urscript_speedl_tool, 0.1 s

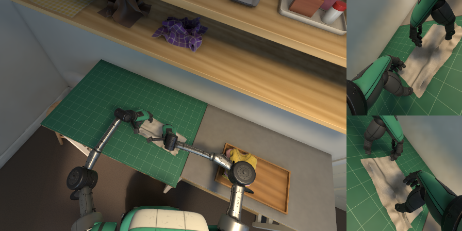R 62 948 379, 0 100 0, -2 0 100, 70, tips 15 5 124, 21 89 125, 4 89 126, -12 89 122, -26 88 109. L -64 947 453, 2 100 0, -81 2 -58, 65, tips 14 -7 125, 21 -87 126, 4 -87 125, -13 -88 122, -28 -89 109. Base. Camera 1007, 10 87 48, 99 -12 0

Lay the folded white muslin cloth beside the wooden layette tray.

speedl(in_tool([0.000, 0.000, 0.000, 0.00, 0.00, 0.00]), a=5) # right
rq_move(70) # right
set_thumb([0.000, 0.000, 0.000]) # right
set_index([0.000, 0.000, 0.000]) # right
set_middle([0.000, 0.000, 0.000]) # right
set_ring([0.000, 0.000, 0.000]) # right
set_little([0.000, 0.000, 0.000]) # right
speedl(in_tool([0.000, 0.000, 0.000, 0.00, 0.00, 0.00]), a=5) # left
rq_move(80) # left
set_thumb([0.000, 0.000, 0.000]) # left
set_index([0.000, 0.000, 0.000]) # left
set_middle([0.000, 0.000, 0.000]) # left
set_ring([0.000, 0.000, 0.000]) # left
set_little([0.000, 0.000, 0.000]) # left
set_base([0.000, 0.000, 0.00])
